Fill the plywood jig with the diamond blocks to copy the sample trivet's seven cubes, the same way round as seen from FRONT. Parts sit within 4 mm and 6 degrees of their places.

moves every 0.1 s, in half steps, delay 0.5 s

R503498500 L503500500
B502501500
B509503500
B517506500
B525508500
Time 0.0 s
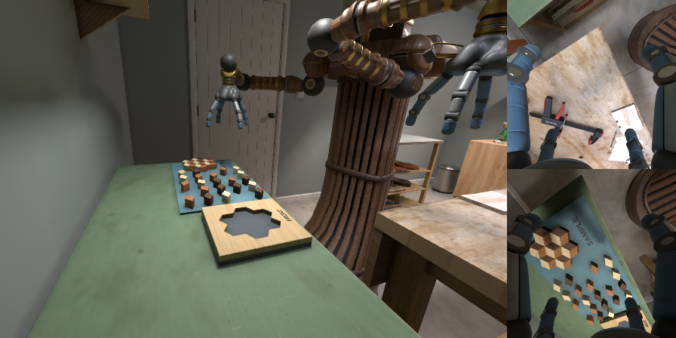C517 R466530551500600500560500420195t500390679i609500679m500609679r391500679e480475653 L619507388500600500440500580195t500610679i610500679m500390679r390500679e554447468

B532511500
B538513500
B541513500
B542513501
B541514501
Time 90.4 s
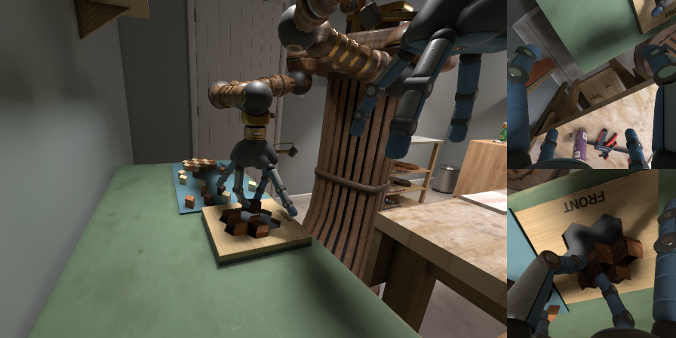C517 R499568407500600500438500422026t500477679i635500667m500523679r363500665e464495505 L560507331500600500440500580195t500610679i610500679m500390679r390500679e527452429

R502522501
R501518498
R501512498
R502508501i505500496m500497499
Rt500501500i502500499m500499500
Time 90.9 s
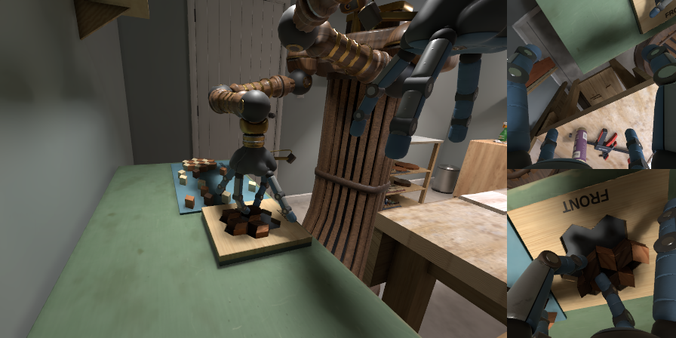C517 R499574407501600499439500421026t500477679i635500667m500523679r363500665e464499506 L560507331500600500440500580195t500610679i610500679m500390679r390500679e527452429

Rt500499500i501500500m500501500
Rt500498500m500501500
Rt500497500i499500501m500502500
Rt500497500m500503500
Ri502500498r498500499
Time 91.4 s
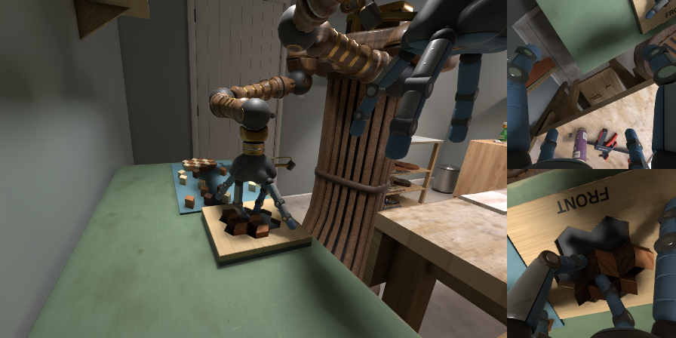C517 R499578406501600499439500421026t500477679i635500667m500523679r363500665e465501506 L560507331500600500440500580195t500610679i610500679m500390679r390500679e527452429

Ri506500495r495500496
Ri508500493r494500495
Ri508500493r494500495
Rr495500496
Ri504500497
Rr499500499
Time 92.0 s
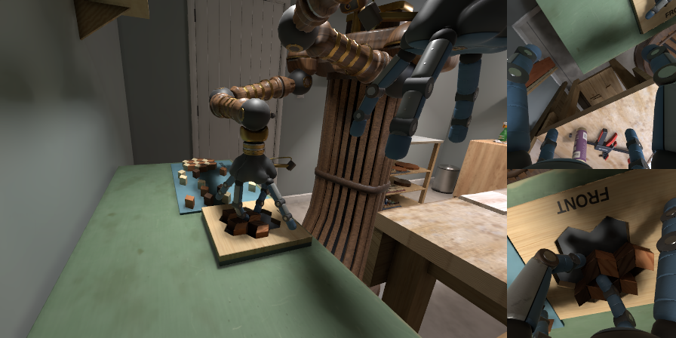C517 R499578406501600499439500421033t500474679i635500667m500526679r363500665e465502506 L560507331500600500440500580195t500610679i610500679m500390679r390500679e527452429

hold
hold
R499498504r498500498
hold
hold
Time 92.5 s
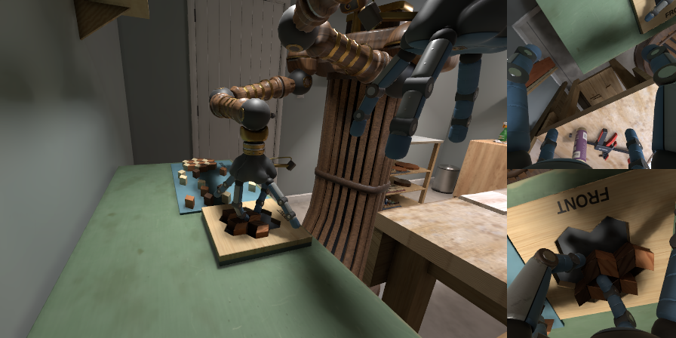C517 R499578407501600499439500421034t500473679i645500658m500527679r355500658e465502506 L560507331500600500440500580195t500610679i610500679m500390679r390500679e527452429

hold
R500476503t500497500m500503500r497500497e499484494
R501454506e495472496
R495454516t500498500
R492468531
R481482558
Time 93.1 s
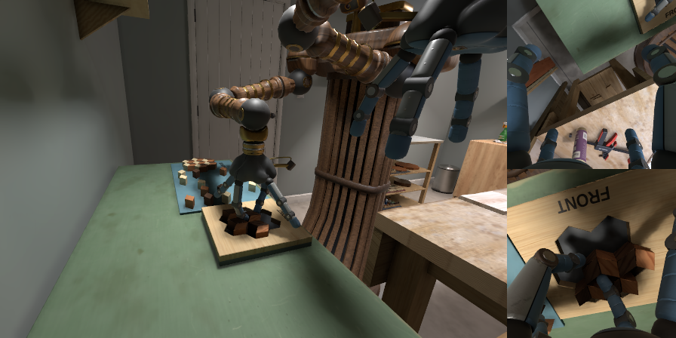C517 R499578407501600499439500421034t500473679i646500658m500527679r356500660e465502506 L560507331500600500440500580195t500610679i610500679m500390679r390500679e527452429

R473494582501502498500e461504568
R469500594e459506582
R470498597e463508582
R471500598502502501500e467508588
R471500598e471506588
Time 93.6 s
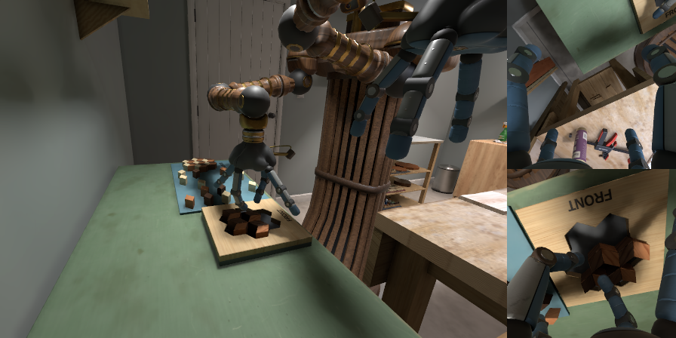C517 R498570410501600499439499421039t500471679i646500658m500529679r356500660e462497509 L560507331500600500440500580195t500610679i610500679m500390679r390500679e527451429

R470500597503502500500e475504591
R470500597e479504592
R470500597503502500500e484504595
R470500597503504500500e488502596
R470500597e493500597
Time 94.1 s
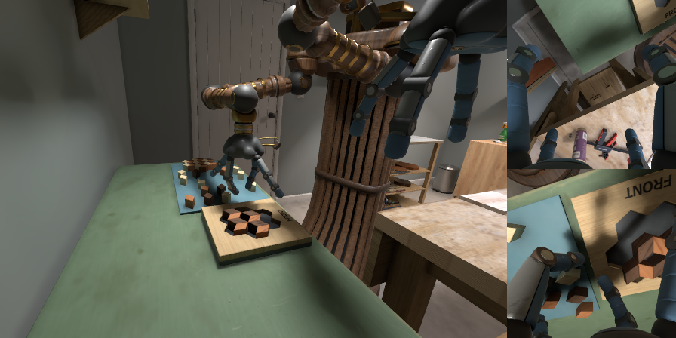C517 R490569435500600498438499422039t500471679i646500658m500529679r356500660e451498533 L560507332500600500440500580195t500610679i610500679m500390679r390500679e527451429

R470498597e497500600
R470498597503502500500e502498604
R471500598e508496603
R471500596503502500500e513496600
R471500596e519496602
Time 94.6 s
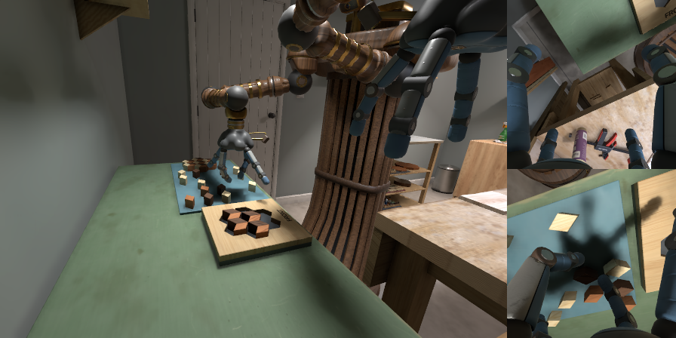C517 R481569461500600499436499423039t500471679i646500658m500529679r356500660e445499560 L560507332500600500440500580195t500610679i610500679m500390679r390500679e527451429

R471500596502502501500e525492601
R472502594502504501500e530492597
R475508586e533496587
R477514575e532498574
R483514552
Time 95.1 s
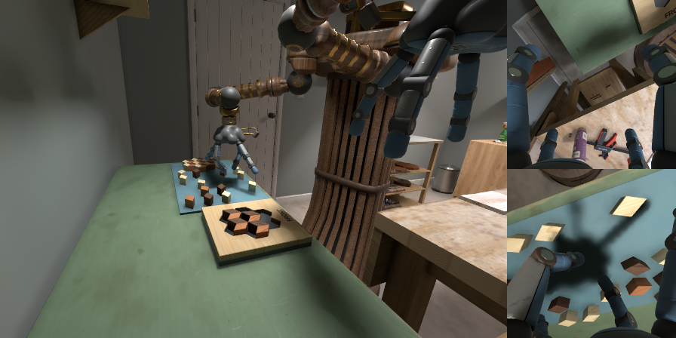C517 R473569489500600499435499424039t500471679i646500658m500529679r356500660e447498590 L560507332500600500440500580195t500610679i610500679m500390679r390500679e527452429

R492512531
R498506513
hold
R503498500
hold
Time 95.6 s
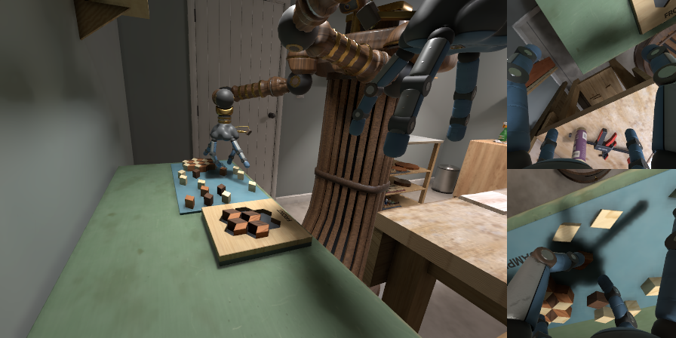C517 R465571513500600499434499425039t500471679i646500658m500529679r356500660e456497618 L560507332500600500440500580195t500610679i610500679m500390679r390500679e527452429

hold
hold
R504498498
R505498496
hold
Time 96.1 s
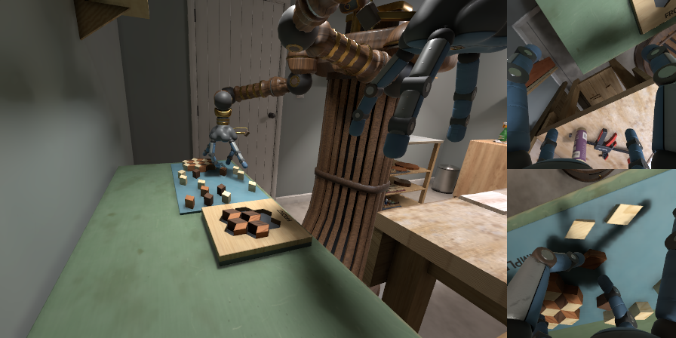C517 R463573518500600500433500425039t500471679i646500658m500529679r356500660e459497622 L560507332500600500440500580195t500610679i610500679m500390679r390500679e527452429

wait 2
R503508500
R502518501
R502522501
R503522500
R503514500
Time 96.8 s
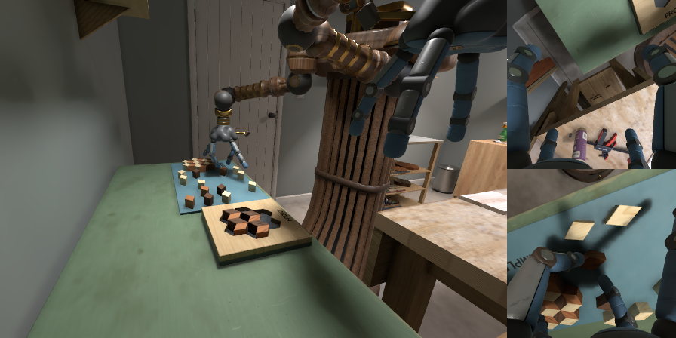C517 R464573517500600500433500425039t500471679i646500658m500529679r356500660e458497621 L560507332500600500440500580195t500610679i610500679m500390679r390500679e527452429

R503506500
R503502500
hold
hold
Rt500503500m500497500r498500498
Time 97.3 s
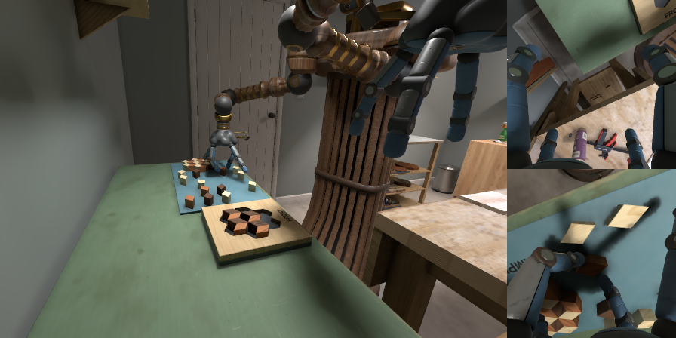C517 R464578517500600500433500425039t500471679i646500658m500529679r356500660e459500621 L560507332500600500440500580195t500610679i610500679m500390679r390500679e527452429

Rt500505500m500494500
Rt500505500
Rt500505500m500494500r497500497
Rt500505500m500495500
Rt500502499i499500501m500496498r497500498
R503496500i497500502r499500499
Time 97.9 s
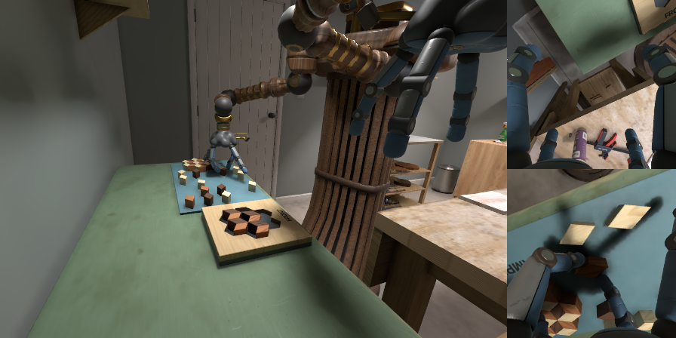C517 R464579517500600500433500425037t500472679i646500658m500528679r357500660e459501621 L560507332500600500440500580195t500610679i610500679m500390679r390500679e527452429

R503486500i496500503r501500500
R502474501t500502499r503500503
R503460500i495500504r505500504e492476494
R504452498500502500500e490472490
R507456488500504500500e486476482
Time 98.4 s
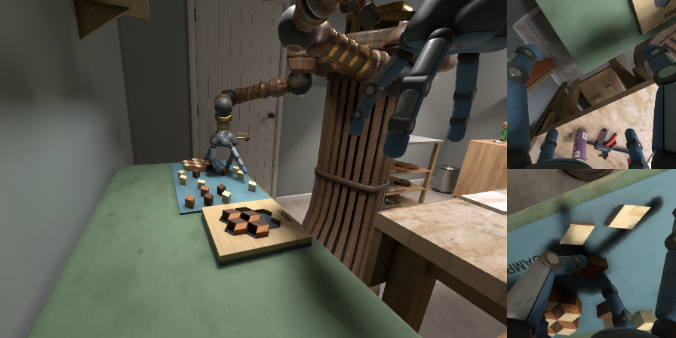C517 R464579517500600500433500425026t500477679i645500658m500523679r357500660e459501621 L560507332500600500440500580195t500610679i610500679m500390679r390500679e527452429

R512464471500508500500e480486467
R518474446501514498500
R523482425501520498500
R530488413500522500500i499500501r501500501
R531494411499524502500
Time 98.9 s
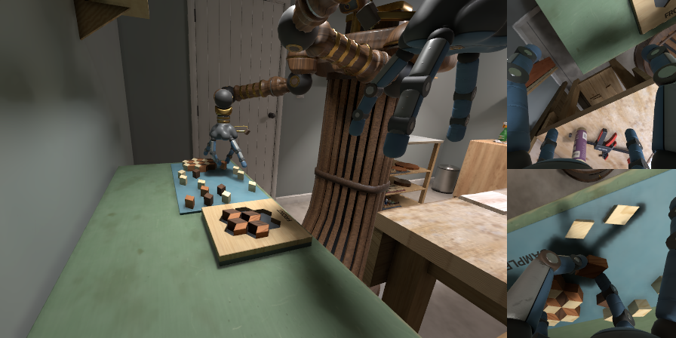C517 R464570517500600500433500426026t500477679i639500663m500522679r362500664e458496621 L560507332500600500440500580195t500610679i610500679m500390679r390500679e527452429

R531496411499524502500e474508398
R531496411500524500500e479506394
R531498411500524500500e485510396
R531500411499524502500e491510398
R530498410497524500500e497510400
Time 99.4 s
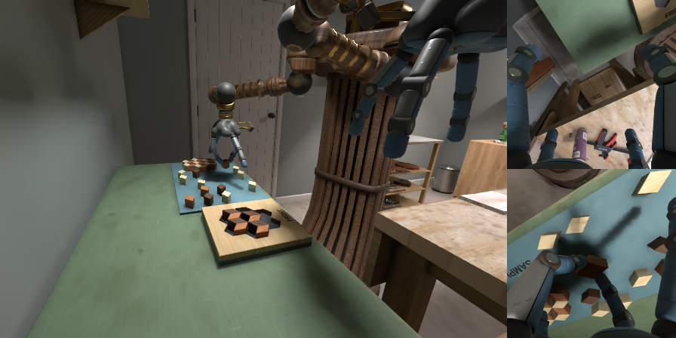C517 R469564499500600500421500439026t500477679i638500664m500522679r362500665e450496604 L560507332500600500440500580195t500610679i610500679m500390679r390500679e527452429

R530498410497524500500e502510404
R530498413497522500500e507510408
R530498413497522500500e511508408
R530498413499524502500e515506406
R530498413499524502500e519504407
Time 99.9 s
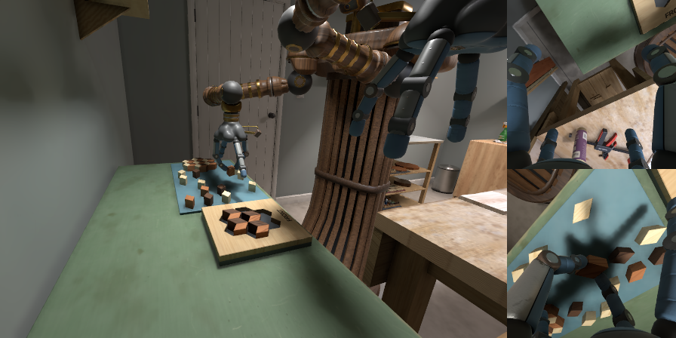C517 R477564473500600501409500460026t500477679i637500665m500522679r363500665e445498574 L560507332500600500440500580195t500610679i610500679m500390679r390500679e527452429

R530498413497524500500e523504412
R530498413497524500500e527502413
R527498413497524500500e531502416
R527500413497522500500e534500418
R526506422499520502500e536500422
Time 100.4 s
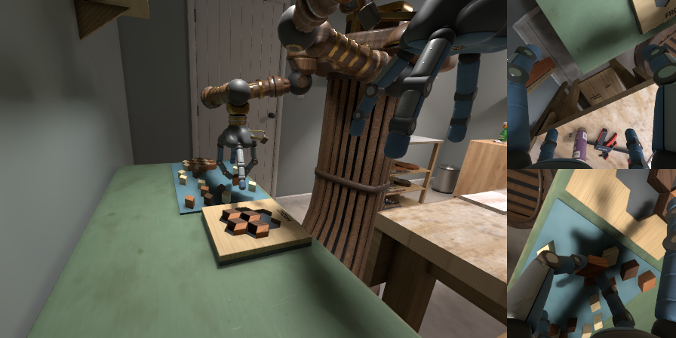C517 R485564448500600501402500482026t500477679i637500665m500522679r363500665e447499547 L560507332500600500440500580195t500610679i610500679m500390679r390500679e527452429

R523510432499518502500e535504434
R515512454497514500500
R508512473496508502500
R502508491
R500502500497500500500
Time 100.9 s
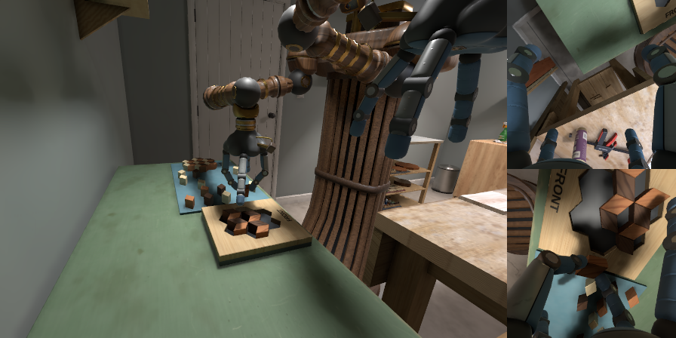C517 R493565423501600501400501505026t500477679i637500665m500522679r363500665e455499522 L560507331500600500440500580195t500610679i610500679m500390679r390500679e527451429

hold
hold
hold
hold
R501498506
